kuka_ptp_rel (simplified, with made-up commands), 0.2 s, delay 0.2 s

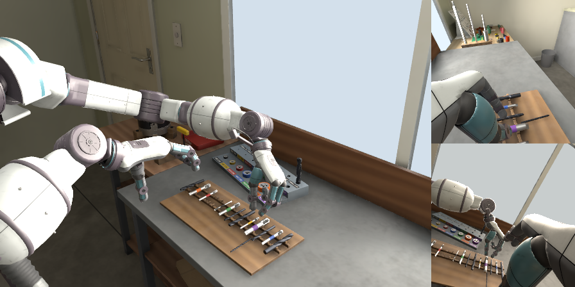R joints 93 34 -73 126 -134 53 -134, 578 162 282, 12 38 -92, 58 72 37, 119, tips 21 -14 152, 30 130 154, 6 130 154. L joints 58 57 -33 87 90 -63 -3, 735 385 88, -21 -38 -90, -93 36 6, 4, tips 21 -41 153, 24 -76 155, 9 -55 93. Torso joints 475. Base. Camera 1068 -556 790, -40 81 -44, 91 42 -5

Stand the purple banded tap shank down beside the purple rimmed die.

R: PTP_REL {A1 -0.01, A2 0.05, A3 0.01, A4 0.05, A5 0.00, A6 -0.02, A7 0.00}
L: PTP_REL {A1 -0.24, A2 -0.11, A3 0.03, A4 0.00, A5 0.06, A6 0.28, A7 0.08}
L: GRIP(4.5)
